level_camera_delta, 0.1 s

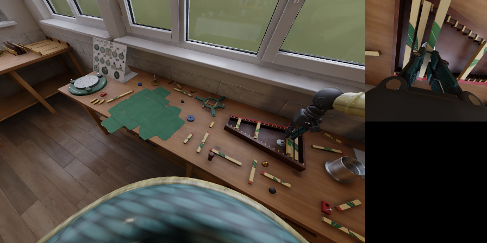R 573 566 400, 0 100 -2, -87 1 49, 16. Base. Head 15 49. Camera 1393, 0 76 65, 100 0 0

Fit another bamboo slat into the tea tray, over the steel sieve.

R497504520501500500494 B500500500
